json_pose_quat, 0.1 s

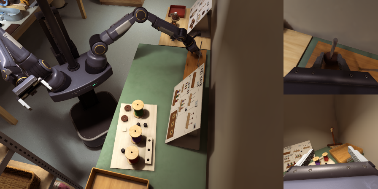R 431 -218 400, 94 32 -7, 32 -94 -9, 110. L 380 843 67, 35 56 -75, 85 -53 0, 43. Camera 1125 -69 1089, -52 28 -81, 54 84 -6
{"right": {"position": [0.431, -0.218, 0.400], "rotation": [0.141, -0.727, -0.089, -0.666], "gripper": 0.110}, "left": {"position": [0.380, 0.843, 0.067], "rotation": [0.171, -0.819, -0.452, -0.308], "gripper": 0.043}}

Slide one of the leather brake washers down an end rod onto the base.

{"left": {"position": [0.380, 0.843, 0.054], "gripper": 0.033}}
